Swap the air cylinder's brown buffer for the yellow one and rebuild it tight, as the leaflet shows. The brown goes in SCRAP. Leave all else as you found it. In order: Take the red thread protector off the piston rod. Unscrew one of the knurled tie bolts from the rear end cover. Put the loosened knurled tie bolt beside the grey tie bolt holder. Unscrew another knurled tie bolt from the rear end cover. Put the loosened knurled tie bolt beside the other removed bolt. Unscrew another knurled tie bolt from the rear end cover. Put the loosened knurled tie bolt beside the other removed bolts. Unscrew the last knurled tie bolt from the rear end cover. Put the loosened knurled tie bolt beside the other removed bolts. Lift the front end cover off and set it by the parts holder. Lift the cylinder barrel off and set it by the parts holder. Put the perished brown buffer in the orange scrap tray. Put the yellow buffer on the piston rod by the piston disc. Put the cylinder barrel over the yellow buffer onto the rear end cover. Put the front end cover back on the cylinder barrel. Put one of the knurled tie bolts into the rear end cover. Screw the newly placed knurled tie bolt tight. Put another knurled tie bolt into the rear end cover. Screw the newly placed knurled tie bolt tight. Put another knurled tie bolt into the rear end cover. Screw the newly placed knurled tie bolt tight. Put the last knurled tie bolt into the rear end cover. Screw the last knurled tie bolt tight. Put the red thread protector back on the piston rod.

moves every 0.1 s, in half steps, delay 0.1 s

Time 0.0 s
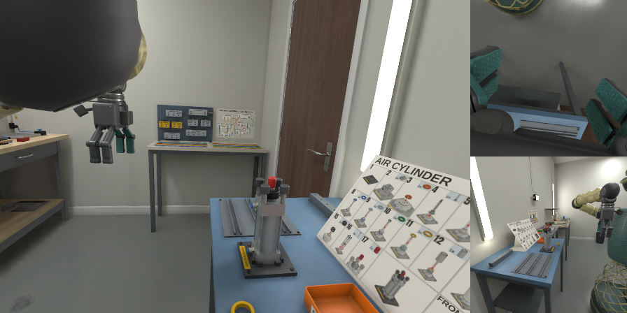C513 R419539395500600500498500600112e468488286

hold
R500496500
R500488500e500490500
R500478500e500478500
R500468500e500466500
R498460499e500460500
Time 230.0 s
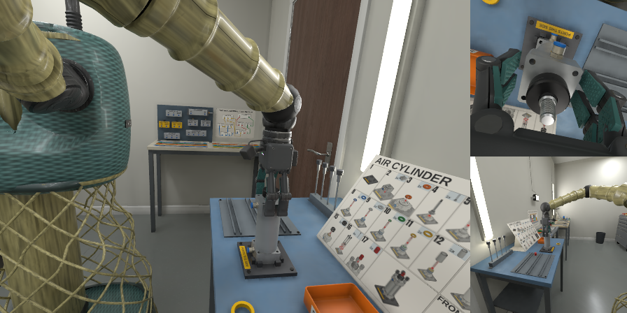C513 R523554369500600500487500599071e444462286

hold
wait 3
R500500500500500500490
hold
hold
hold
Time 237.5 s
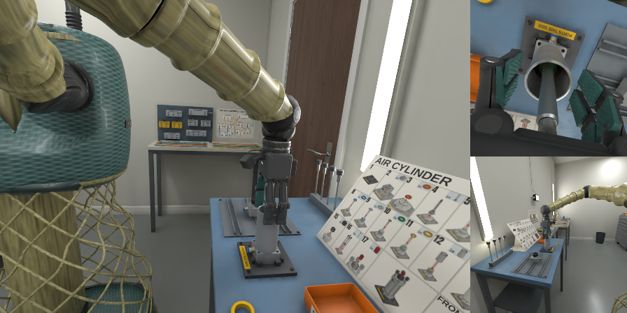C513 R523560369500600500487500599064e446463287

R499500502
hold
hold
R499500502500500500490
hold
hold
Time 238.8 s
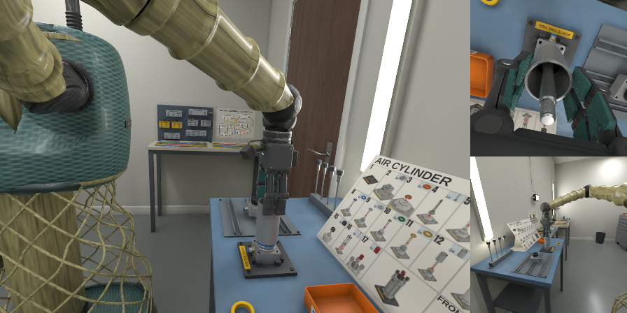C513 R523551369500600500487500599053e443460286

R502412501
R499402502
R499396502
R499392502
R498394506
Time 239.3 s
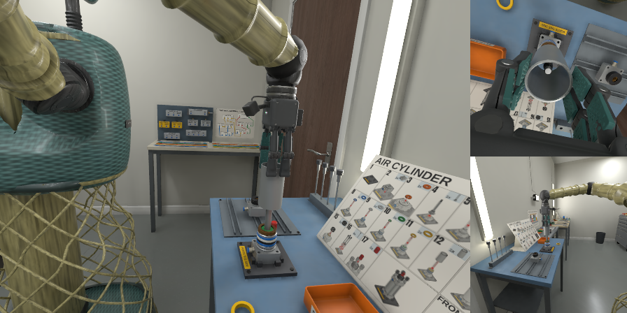C513 R523529369500600501487499599053e439455285

R489410527
R475432551
R463462576
R454488591
R451508594
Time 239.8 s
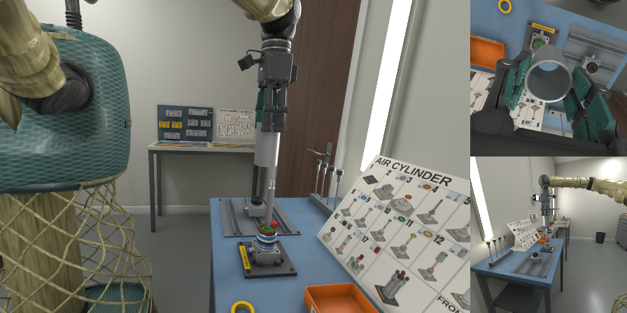C513 R518508379500600500487500599053e439445289

R454520591
R460544580
R466568565
R479588542e538518520
R490600520
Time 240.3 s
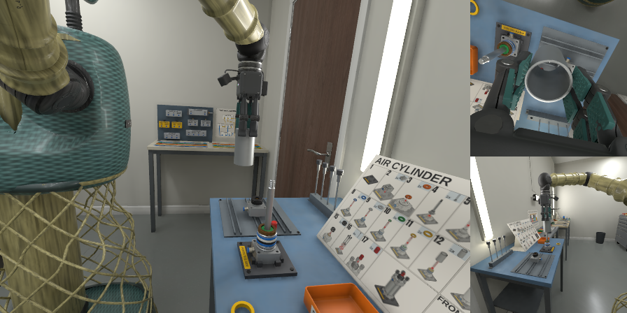C513 R507517401500600499487501599053e448438299

R495608506
R499608502
R500606500
R500602500
R498592499
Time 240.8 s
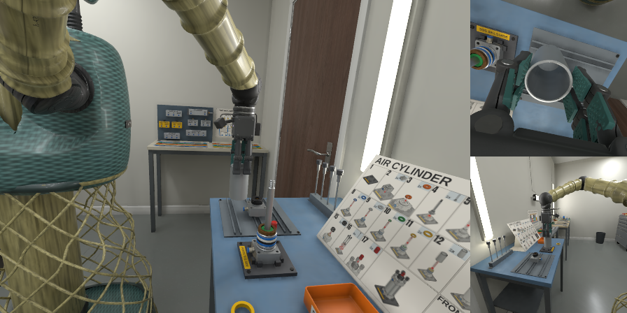C513 R506545404500600500487500599053e458446302

R498578499
R499554502
R499534502
R500522500
R498518499
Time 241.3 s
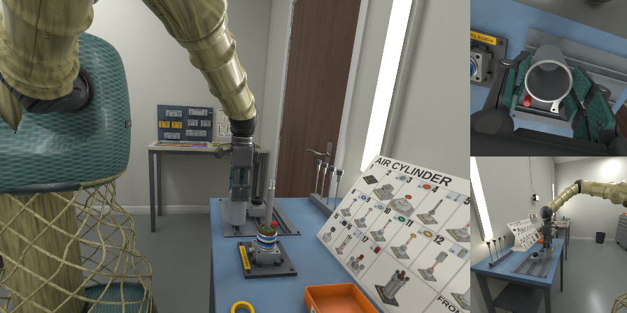C513 R506564404500600500487500599053e464453305

R500510500
hold
hold
R500504500500500500522
hold
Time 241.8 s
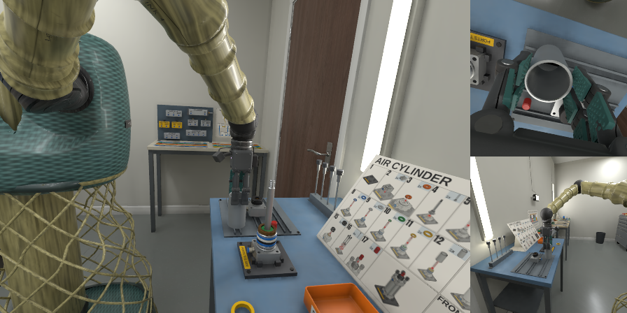C513 R506566404500600500487500599053e465453306

hold
hold
hold
hold
R500490500
R500472500500500497500
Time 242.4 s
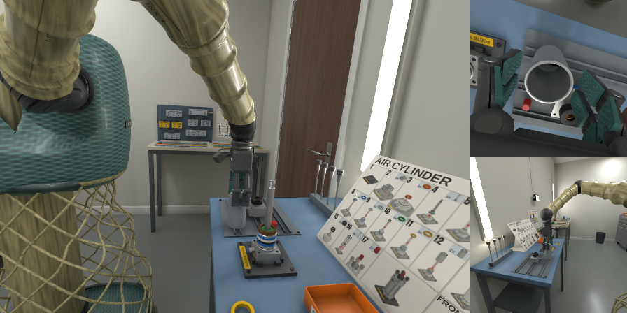C513 R506566404500600500487500599075e465454306

R501454488500502490497e470490476
R503442467499506479500e444494451
R505450445499508466495e424506432
R507472429500510454500e411530419
R511490422500510449496e406556416
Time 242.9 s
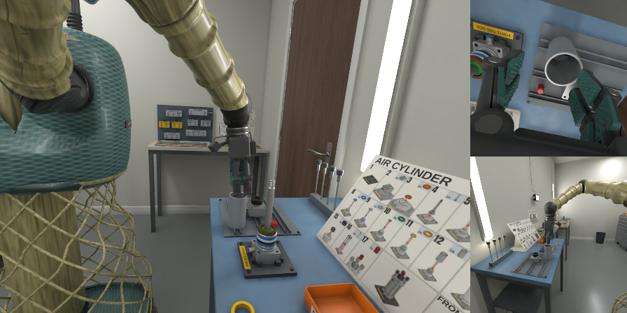C513 R507555397515599500491502600070e453452296

R510496419501510447500e397582414
R512498420502512446497e394590421
R515500420502512446500e390588429
R526510434503508454500e418570456
R547528460502504471500e477528487
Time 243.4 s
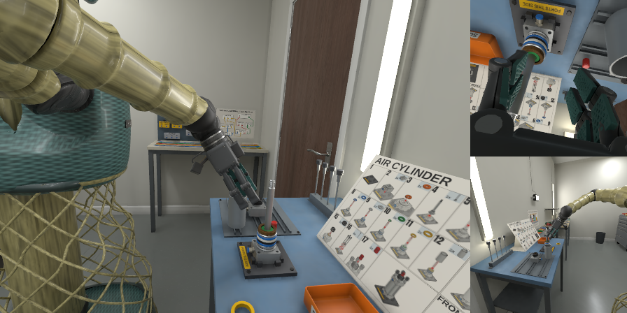C513 R510554375560580497503501600063e425473274

R556536481500502484500e521498509
R545530495e535486517
R526520500
hold
R500504500
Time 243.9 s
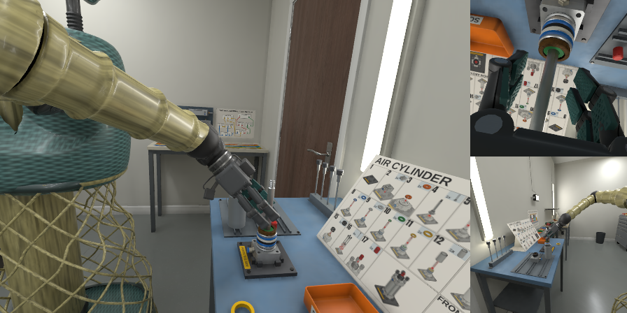C513 R521561369571571497505500600063e426475274

hold
hold
hold
hold
R509510502
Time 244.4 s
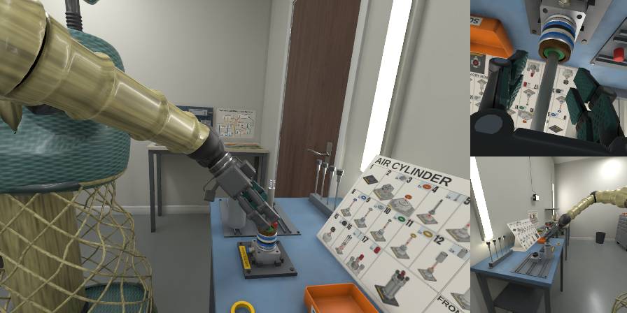C513 R521561369571571497505500600063e426475274

R517518501
R519520502
R513516503
R506512502
R503508500
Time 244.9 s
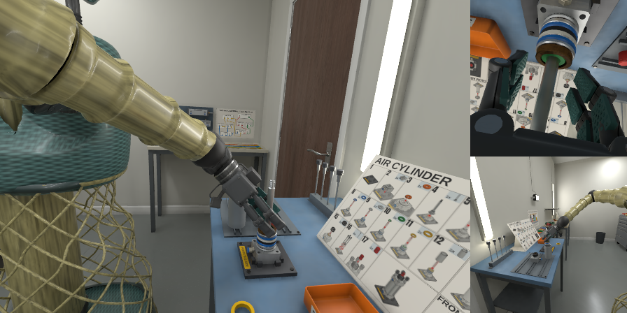C513 R525566369571571497505500600063e431473277

R502504501
hold
hold
R500498500500500500475
hold
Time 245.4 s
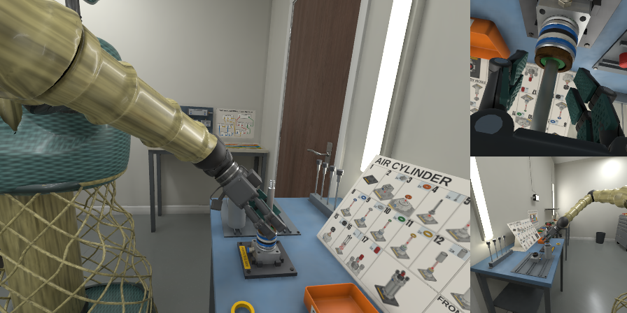C513 R525567369571571497505500600063e432473277

R499500502
hold
hold
R499500502502500501493
hold
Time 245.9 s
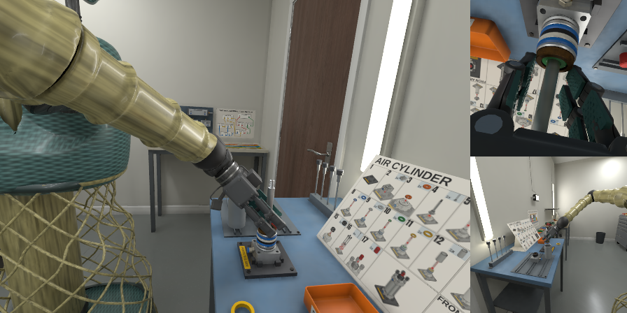C513 R525567369571571497505500600042e432473277

R499500502500500500504
hold
hold
hold
hold
R500486500
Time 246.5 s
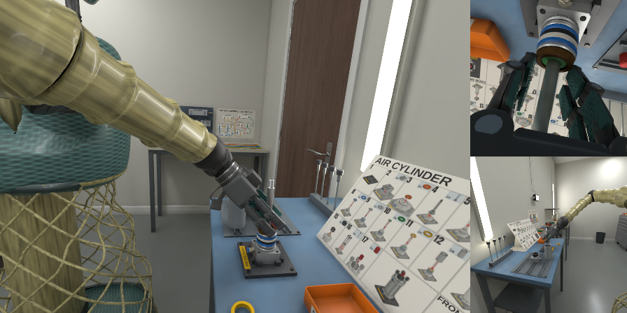C513 R525567369571571497505500600042e432473277

R500468500
R499442502
R499420502e469496488
R500404500e464496487
R500394500e463494486
